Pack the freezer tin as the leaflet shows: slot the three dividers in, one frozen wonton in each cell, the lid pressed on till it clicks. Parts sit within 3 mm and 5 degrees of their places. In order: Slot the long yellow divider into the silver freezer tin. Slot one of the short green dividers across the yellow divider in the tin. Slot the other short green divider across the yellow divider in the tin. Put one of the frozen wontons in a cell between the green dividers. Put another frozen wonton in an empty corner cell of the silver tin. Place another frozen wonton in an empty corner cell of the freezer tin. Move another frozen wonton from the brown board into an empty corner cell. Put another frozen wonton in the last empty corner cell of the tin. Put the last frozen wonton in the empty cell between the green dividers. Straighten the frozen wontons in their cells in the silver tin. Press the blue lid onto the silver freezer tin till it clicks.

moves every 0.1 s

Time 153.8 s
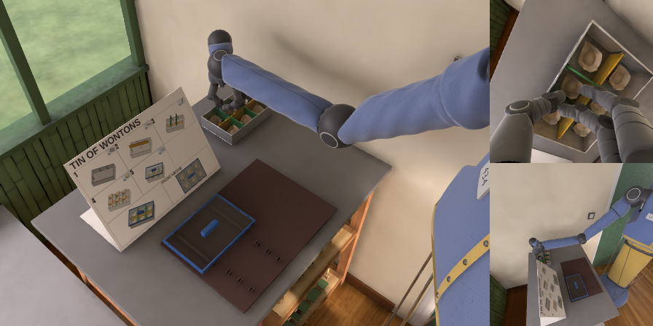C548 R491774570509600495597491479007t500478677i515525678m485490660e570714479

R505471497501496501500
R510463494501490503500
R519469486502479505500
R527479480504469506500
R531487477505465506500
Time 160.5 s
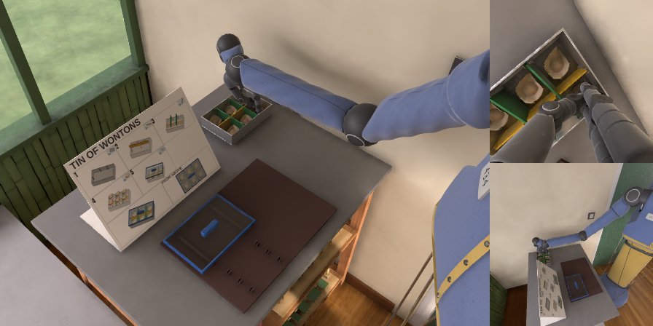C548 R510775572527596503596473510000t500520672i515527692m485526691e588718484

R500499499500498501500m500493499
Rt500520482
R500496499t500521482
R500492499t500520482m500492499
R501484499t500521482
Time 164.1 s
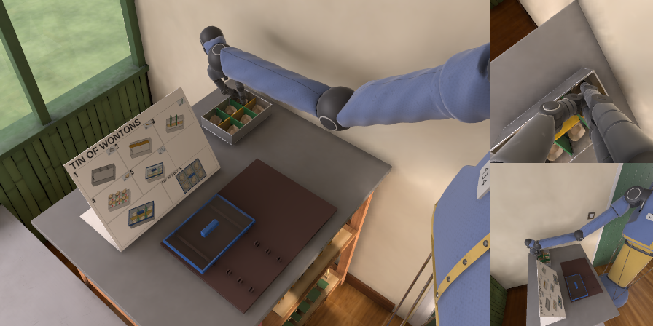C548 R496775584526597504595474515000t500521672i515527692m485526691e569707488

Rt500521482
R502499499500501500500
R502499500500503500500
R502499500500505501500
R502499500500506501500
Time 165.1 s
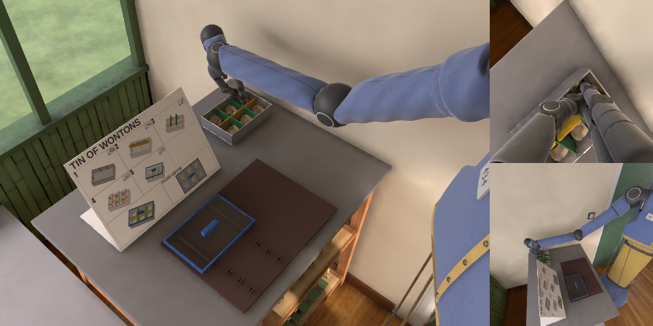C548 R496775584526597502596474506000t500521672i515527692m485526691e567705489

R502489498
R501479499
R499471497
R492472488
R483478478
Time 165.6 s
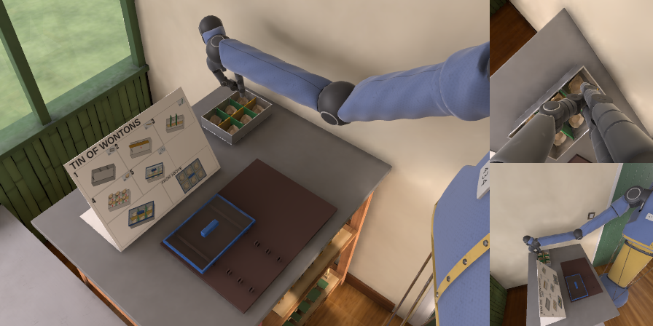C548 R496766583526597502596474506000t500521672i515527692m485526691e570705490

R479487475
R481494477
R487498482500500500500
R492499489
R497498495
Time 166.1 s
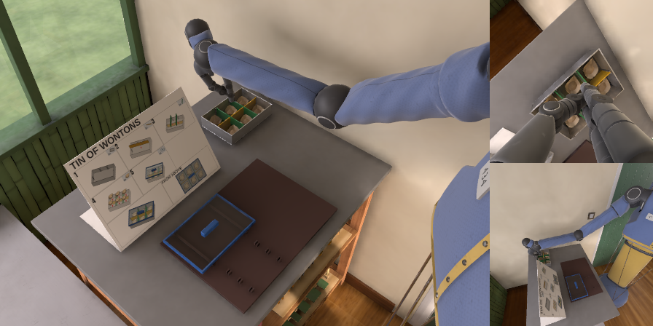C548 R486762572526597503596474506000t500521672i515527692m485526691e567705488

hold
R502498498
hold
hold
hold
hold
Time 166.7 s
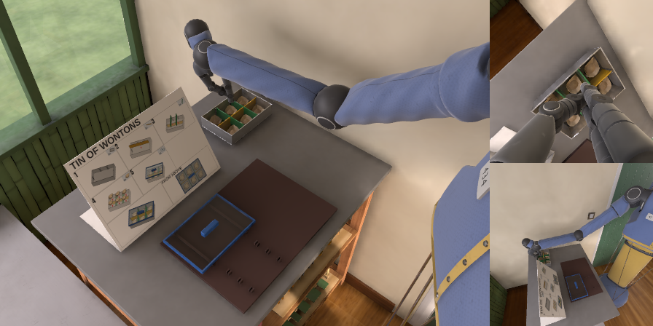C548 R485762572526597502596474506000t500521672i515527692m485526691e567705488

R501504499
R501511499
R501517498
R501520498500500500500
R501518498
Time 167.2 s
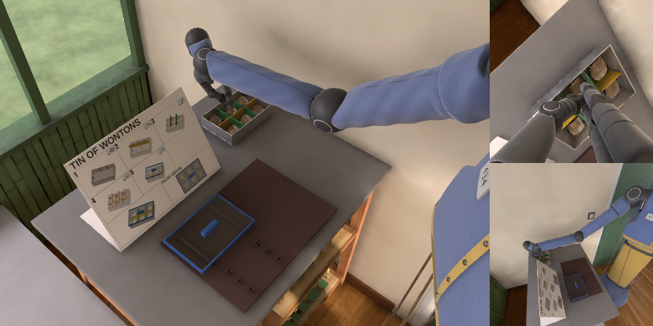C548 R485771572526597501596474506000t500521672i515527692m485526691e564706485

R501513498
R501507499
R501503499
R501500500
hold
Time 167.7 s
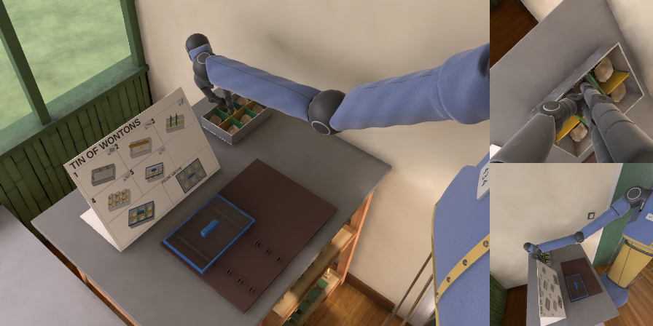C548 R485775572526597502596474506000t500521672i515527692m485526691e563707484

R501499498t500521482
R500499497
R499499497m500492499
R499499497500499500500
Rm500490499
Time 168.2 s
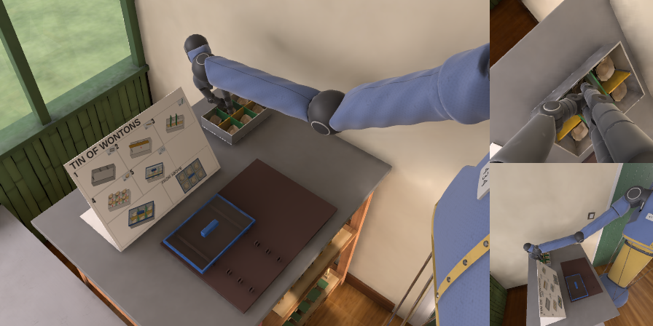C548 R485775571527596502596473507000t500521672i515527692m485527691e563706484

R501498498m500492499
R501494499m500493499
R501488499m500498500
R501476499
R504468497t500520483m500498500
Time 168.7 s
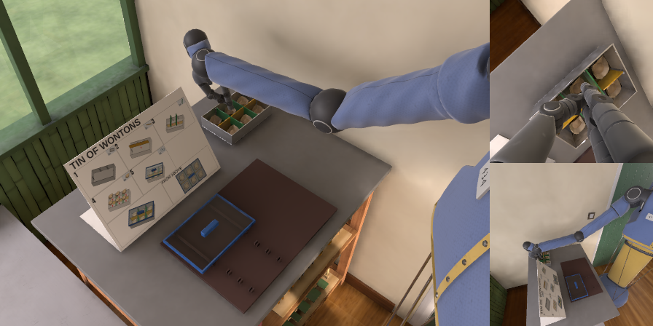C548 R485768571526597502596474507000t500521672i515527692m485529692e564706485

R516472488t500521482m500494499e520509504
R528482478t500520483
R532490475501500502500t500521482m500495500
R528496477502500504500t500520483i500490499m500492499
R521499483501500503500t500520482m500491499e524517489
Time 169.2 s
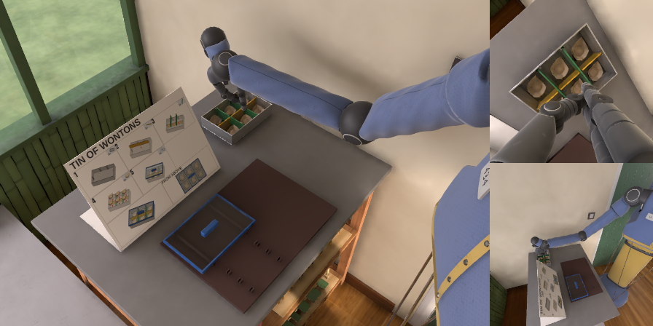C548 R497762561522597505597477507000t500522672i515528692m485528691e585717484

R513499490501500501500t500520483m500492499e511510491
R505499495t500520482i500489499
Rt500520483
R501498499t500520482m500492499
Rt500520483
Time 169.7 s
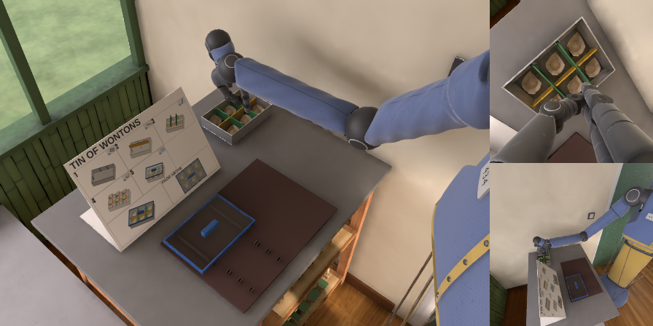C548 R500762559522597506597478507000t500522672i515528692m485527691e589720482

Rt500520482
Rt500520483
Rt500520482
Rt500520483
Rt500520482
Rt500520483
R501499499t500520482
R500505499498501499500t500520483
R499512500495501498500t500520482
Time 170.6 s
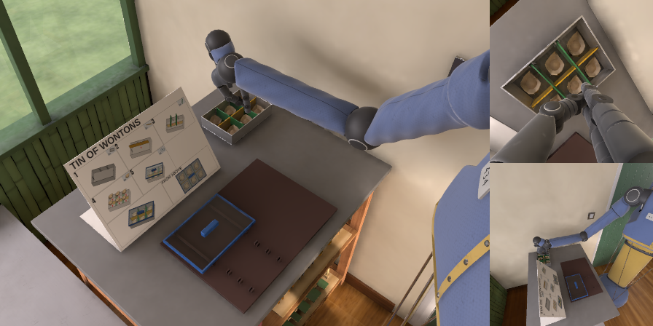C548 R500763559522597505597478506000t500522672i515528692m485527691e588720482

R498517500494501497500t500520483
R499520500495501497500t500520482
R500518499t500520483
R501514499t500520482
R501507499t500520483
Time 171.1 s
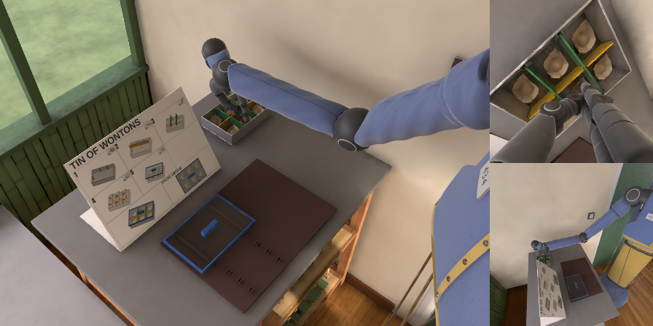C548 R499774559526597497596474507000t500522672i515528692m485527691e582719480

R501503499t500520482
R501501499t500520483
Rt500520482
R499499499t500520483
R497499499t500520482
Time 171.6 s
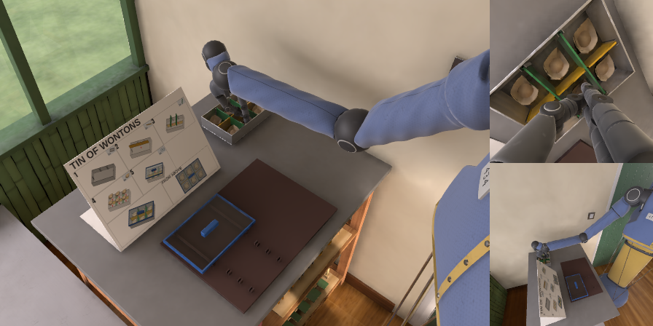C548 R499775559526597497596474507000t500522672i515528692m485527691e581719479

R497499499t500520483
R497499499t500520482
Rt500520483
Rt500519484i500490499
R501495498
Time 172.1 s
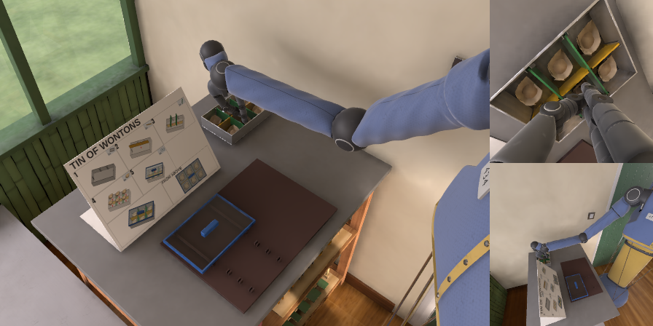C548 R497775559526597497596474507000t500522672i515528692m485527691e579718479

R501489498t500520484
R502479499501500502500t500519484i500489499
R502471499502498503500
R503474497499488504500
R503482495496478505500
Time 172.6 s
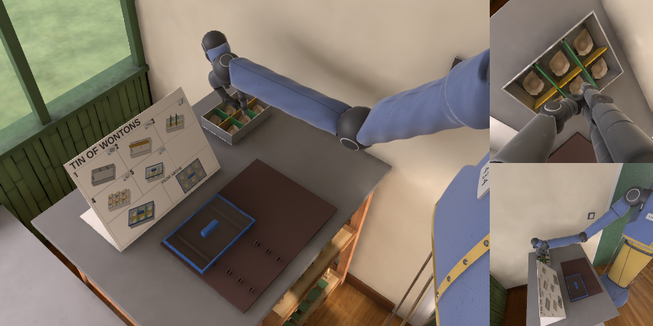C548 R498765559522598500597478514000t500522672i515528692m485527691e584719481

R503490494495473505500t500520483
R503494494495472504500t500519484
R503496494495472503500
R504497495495472502500t500520483
R504498495495472503500t500519484
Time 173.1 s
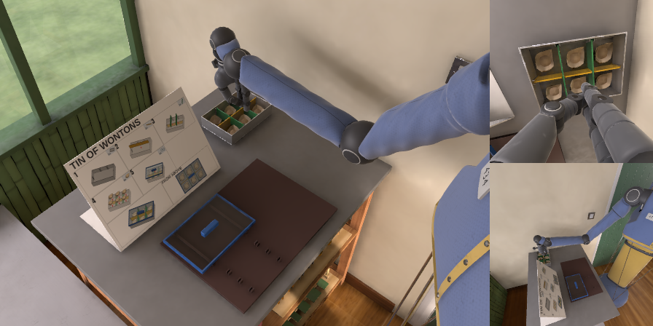C548 R499762557515599500580488559000t500522672i515528692m485527691e585725472

R503498495496471504500t500519483
R503498494497471504500t500520483
R503497494498472505500t500519483
R503498494499472505500
R504498494499472504500t500520483e492508480
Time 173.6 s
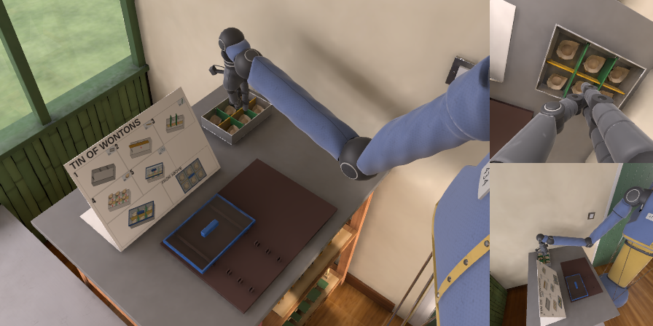C548 R500762554506600500532498595000t500522672i515528692m485527691e584731462

R504499494500472504500t500519483
R503498494500472505500
R503498495501472505500t500520483
R503498495501471504500t500519483
R504498494502471504500
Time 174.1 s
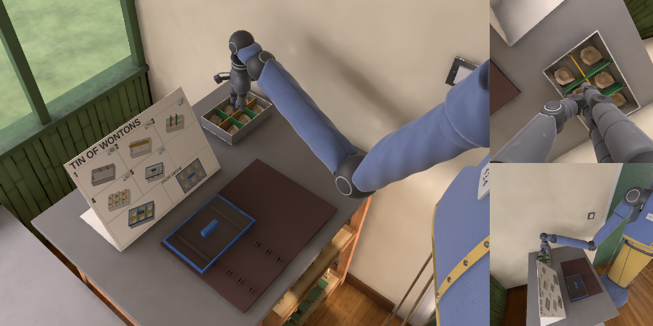C548 R501762551496600501478498597000t500522672i515528692m485527691e579735450

R504498494503472504500t500520483
R503498494503472504500t500519483
R503498495503472504500
R503498494504471504500t500520482
R503498494505472504500t500519483
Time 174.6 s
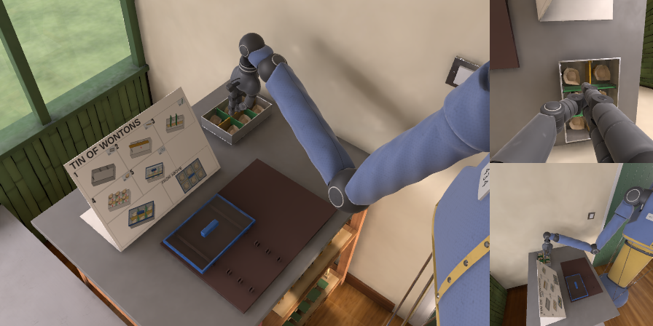C548 R502762549486599503431489571000t500522672i515528692m485527691e574736439

R504498495505472503500
R504498494506472503500t500520482
R503498495506472504500t500519483
R503499494506473504500
R503498495506477503500t500520482
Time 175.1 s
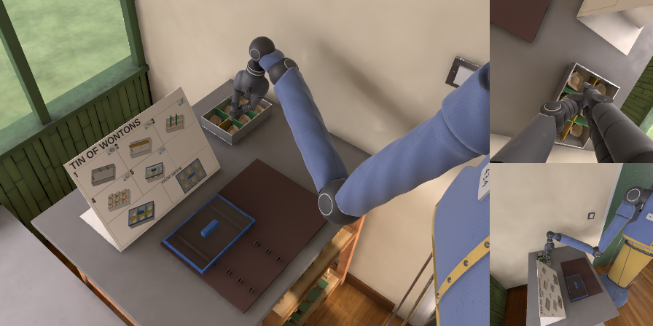C548 R504762546477597504406477524000t500522672i515528692m485527691e566735430

R503498496505482502500t500519483
R502499497504487501500
R501499497502492501500
R501498499501496500500t500519484i500490499
Rt500519485
